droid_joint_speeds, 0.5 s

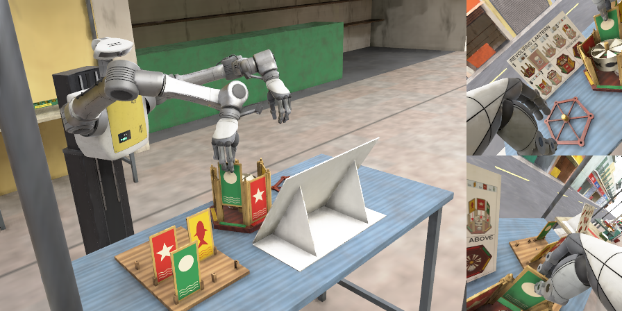R joints 114 43 -112 84 94 -97 136, 734 -249 218, 1 -6 -100, 12 -99 6, 0, tips 17 41 134, 26 56 136, 8 57 135, -11 42 66. L joints 87 62 -65 99 87 -64 24, 725 179 252, 0 0 -100, -82 57 0, 40, tips 14 -23 134, 26 -78 135, 7 -79 135, -11 -43 71. Torso joints 590. Base. Camera 1340 -1319 728, -45 82 -36, 89 46 -7

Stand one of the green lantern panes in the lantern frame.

[-0.12, -0.03, -0.03, 0.06, -0.08, 0.10, 0.13, 1.00, 0.000, 0.000, 0.000, 0.000, 0.000, 0.000, 0.000, 0.000, 0.000, 0.000, 0.000, 0.000, 0.00, 0.00, 0.00, 0.00, 0.00, 0.00, 0.00, 0.62, 0.000, 0.000, 0.000, 0.000, 0.000, 0.000, 0.000, 0.000, 0.000, 0.000, 0.000, 0.000, -0.002, 0.000, 0.000, 0.000]
